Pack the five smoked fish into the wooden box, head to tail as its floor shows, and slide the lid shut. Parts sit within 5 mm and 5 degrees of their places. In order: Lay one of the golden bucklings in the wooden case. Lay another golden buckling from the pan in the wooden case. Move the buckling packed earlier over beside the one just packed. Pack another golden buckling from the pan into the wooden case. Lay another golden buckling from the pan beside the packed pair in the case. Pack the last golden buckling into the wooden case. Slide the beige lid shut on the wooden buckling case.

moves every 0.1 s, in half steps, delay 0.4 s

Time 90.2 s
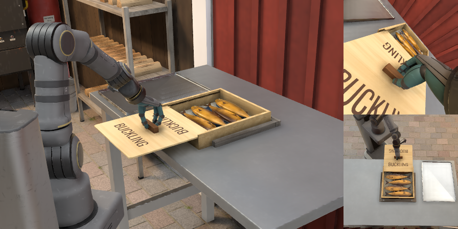C524 R478652574496600501585502552013t513526604i517552606m503552605e431563495

R611500566
R615498567
R615498567
R606498563
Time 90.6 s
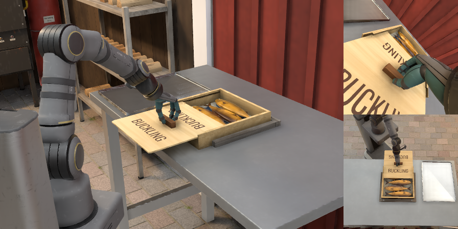C524 R492652582498600503586500552013t513526604i517552606m503552605e434566506

R594500556
R571498543
R554498532
R538498522
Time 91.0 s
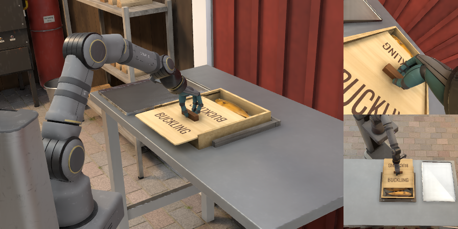C524 R511652594499600503586499552013t513526604i517552606m503552605e445574517

R530498516
R518498509
R509498505
hold
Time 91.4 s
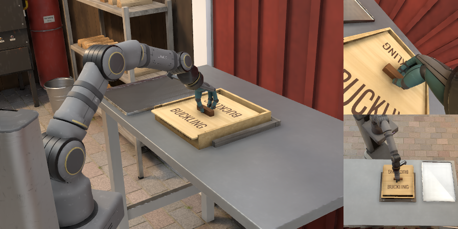C524 R523652601499600503586499552013t513526604i517552606m503552605e454584524

hold
hold
Rt500508498i500494498m500498499
Rt500501500i500500501m500500501
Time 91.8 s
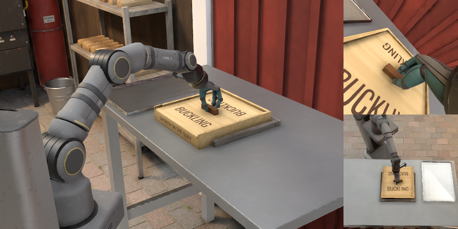C524 R526652602499600503586499552013t513526604i517552606m503552605e457588525

R500500500t500499500i500501500m500501500
R500500500t500499500i500502500m500502500
Rt500498499i500502499m500502499
Rt500498500i500503500m500503500
Rt500495500i500506500m500504500
Rt500497500i500504500m500504500
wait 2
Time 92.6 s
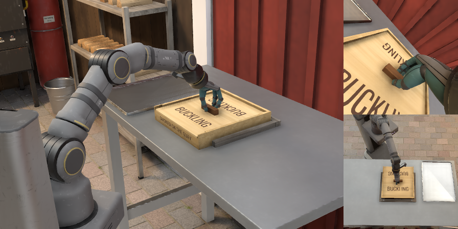C524 R526652603499600503586499552018t512523605i517554606m503554605e457588525

R500486500t500496500i500504500m501504500
R500464500t500491500i500510500m501509500
R497434498t500489500i500511500m500511500
R488406493
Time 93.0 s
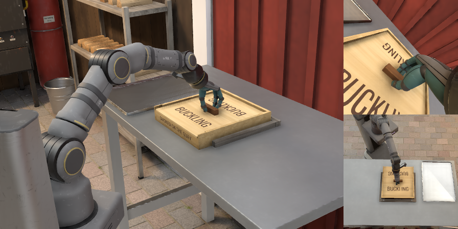C524 R526652603499600503586499552026t512520605i517558606m503558605e457588525

R463398479
R431410459
R408432443
R397450437
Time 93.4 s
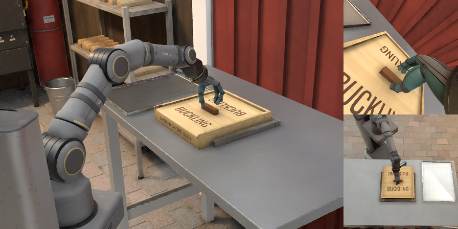C524 R525646602499600503585499552044t512511605i517568606m503568605e457587524

R408466443
R428478456
R454486471
R475494486
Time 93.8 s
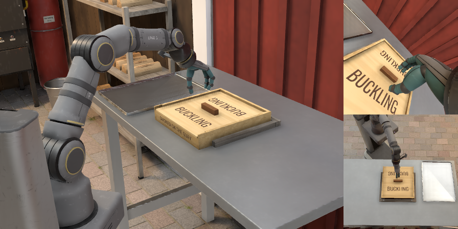C524 R514631596500600504585498552049t512509604i517570606m503570605e449576517

hold
hold
R502500501
hold
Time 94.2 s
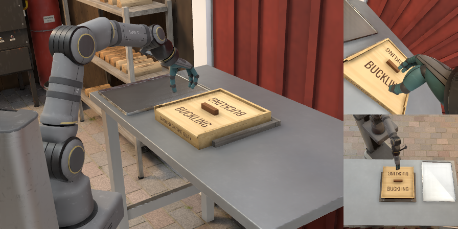C524 R503627589500600504586498552049t512509604i517570606m503570605e440567507

hold
hold
hold
hold
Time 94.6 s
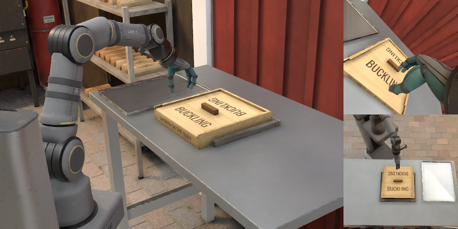C524 R502627588499600503586499552049t512509604i517570606m503570605e440567506

hold
hold
hold
hold
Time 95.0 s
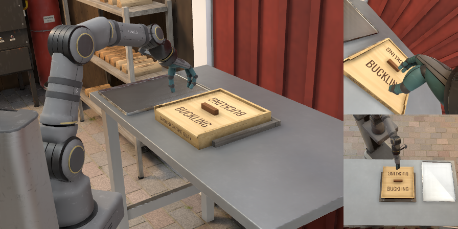C524 R502627588499600503586499552049t512509604i517570606m503570605e440567506

done
